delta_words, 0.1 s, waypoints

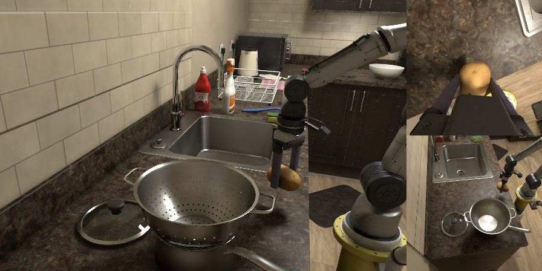R 220 405 736, 0 100 0, 75 0 66, 64. Camera 491, 1 37 93, 100 -3 0

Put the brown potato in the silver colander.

R left 11 up 26 near 11 close 9
